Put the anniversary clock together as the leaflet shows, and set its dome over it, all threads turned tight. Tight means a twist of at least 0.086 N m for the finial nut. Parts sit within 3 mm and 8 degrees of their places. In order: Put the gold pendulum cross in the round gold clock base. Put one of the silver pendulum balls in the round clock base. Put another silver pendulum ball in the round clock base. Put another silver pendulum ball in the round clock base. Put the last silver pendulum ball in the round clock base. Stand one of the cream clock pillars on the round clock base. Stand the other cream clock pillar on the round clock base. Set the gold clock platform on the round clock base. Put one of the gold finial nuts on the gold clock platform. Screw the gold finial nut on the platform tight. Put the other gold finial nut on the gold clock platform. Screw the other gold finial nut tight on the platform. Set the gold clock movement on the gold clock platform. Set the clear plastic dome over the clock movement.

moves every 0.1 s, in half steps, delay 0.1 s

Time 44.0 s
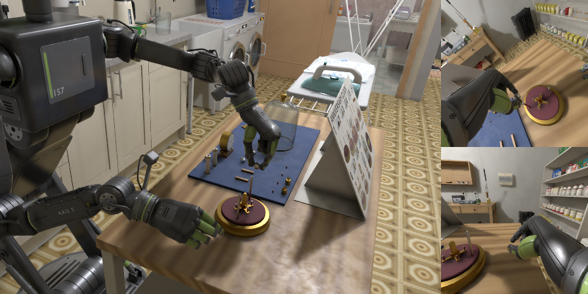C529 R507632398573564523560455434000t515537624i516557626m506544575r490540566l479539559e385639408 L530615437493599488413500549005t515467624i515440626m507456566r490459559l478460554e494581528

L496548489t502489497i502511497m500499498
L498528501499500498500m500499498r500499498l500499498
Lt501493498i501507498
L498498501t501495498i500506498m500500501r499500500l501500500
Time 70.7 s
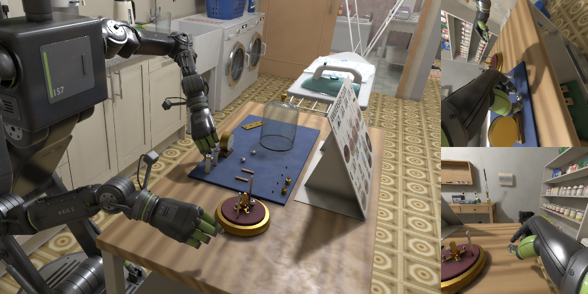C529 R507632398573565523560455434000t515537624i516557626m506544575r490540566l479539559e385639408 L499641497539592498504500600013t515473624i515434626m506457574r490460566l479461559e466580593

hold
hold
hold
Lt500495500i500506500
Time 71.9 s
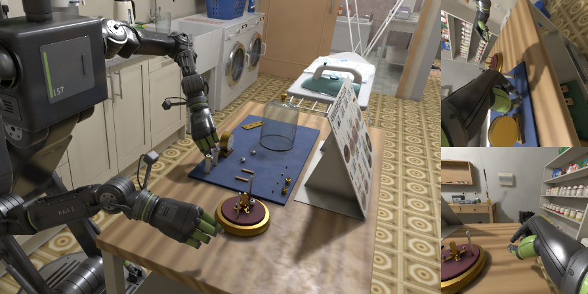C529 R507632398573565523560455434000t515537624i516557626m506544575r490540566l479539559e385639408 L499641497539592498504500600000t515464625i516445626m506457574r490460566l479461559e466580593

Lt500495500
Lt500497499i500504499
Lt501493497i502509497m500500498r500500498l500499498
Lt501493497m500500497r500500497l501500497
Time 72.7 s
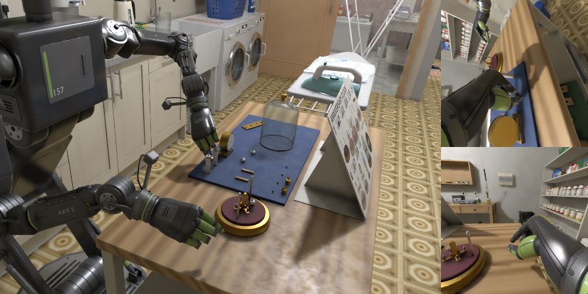C529 R507632398573565523560455434000t515537624i516557626m506544575r490540566l479539559e385639408 L499641497539592498504500600000t515460624i517449625m506456571r490460563l479461557e466580593

Lt500512500i498485500m500500503
Lr500500502l500500502
hold
Li500497500
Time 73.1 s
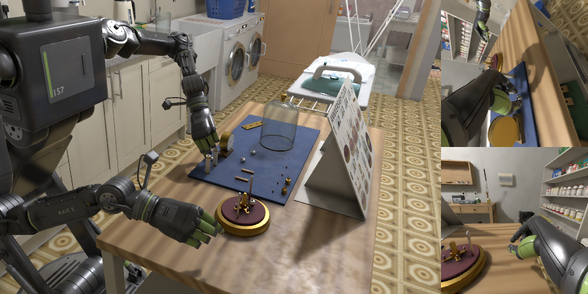C529 R507632398573565523560455434000t515537624i516557626m506544575r490540566l479539559e385639408 L499641497539592498504500600009t515471624i515437625m506456574r490460565l479461559e466580593

hold
hold
hold
Lr499500500
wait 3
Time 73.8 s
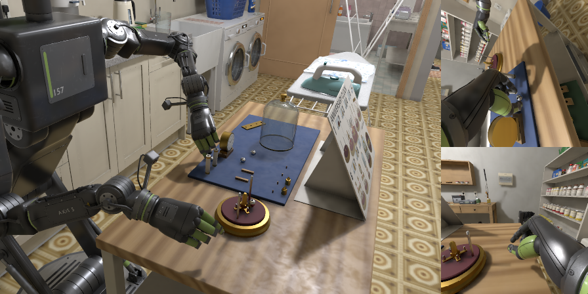C529 R507632398573565523560455434000t515537624i516557626m506544575r490540566l479539559e385639408 L499641497539592498504500600013t515473624i515434625m506456575r490460566l479461560e466580593

hold
Lr501500500
hold
L497488499
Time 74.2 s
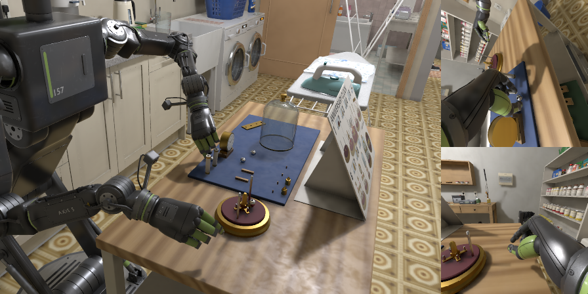C529 R507632398573565523560455434000t515537624i516557626m506544575r490540566l479539559e385639408 L499641497539592498504500600013t515473624i515434625m506456575r490460566l479461560e466580593

L497472499500498500500
L498464497500490500500
L497468495502480499500
L497470495502472499500
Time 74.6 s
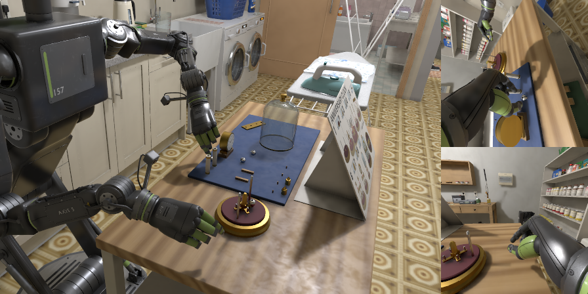C529 R507632398573565523560455434000t515537624i516557626m506544575r490540566l479539559e385639408 L499636497539592500499500600013t515473624i515434625m506456575r490460566l479461560e466579593

L496470493500466500500
L497470490500464500500
L498474489500464500500
L500474488500462500500
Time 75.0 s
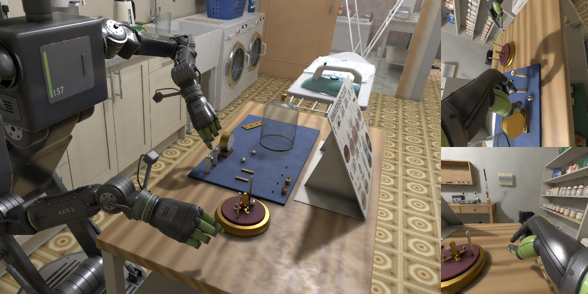C529 R507632398573565522560455434000t515537624i516557626m506544575r490540566l479539559e385639408 L499630496538592511474499597013t515473624i515434625m506456575r490460566l479461560e469582590

L497476488500462500500
L497478488500464500500
L500480488502464499500
L502480487502464499500
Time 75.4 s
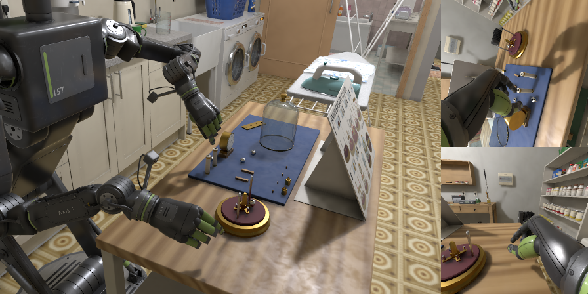C529 R507632398573565522560455434000t515537624i516557626m506544575r490540566l479539559e385639408 L499626494533592521448499585013t515473624i515434625m506456575r490460566l479461560e475588581

L504482486502464499500
L508484486502462499500
L512488488500462500500e528510442
L514492492500464500500
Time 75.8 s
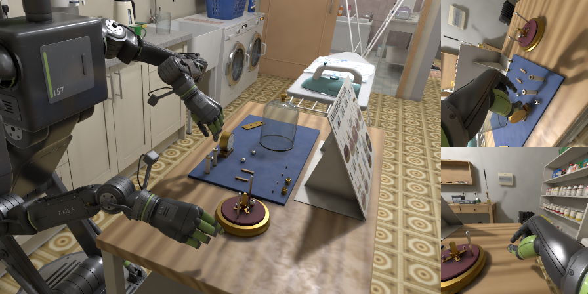C529 R507632398573565522560455434000t515537624i516557626m506544575r490540566l479539559e385639408 L501623491526592530426499567013t515473624i515434625m506456575r490460566l479461560e481593568

L516498500502464499500
L515504505503464501500
L510510508501464502500
L505512509500464500500e516482479
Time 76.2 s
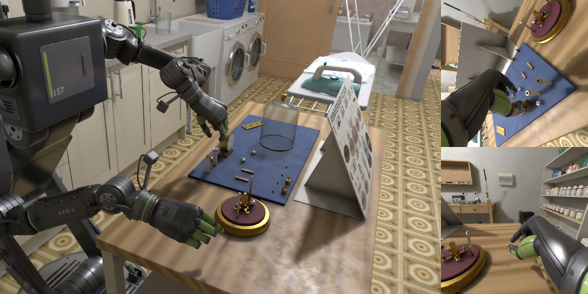C529 R507632398573564523560455434000t515537624i516557626m506544575r490540566l479539559e385639408 L504623491516592536411498545013t515473624i515434625m506456575r490460566l479461560e485595559

L501512509500464500500e529440483
L500512512502464499500e535418484
L494514510500464500500e529424478
L491514508500464500500e523436472
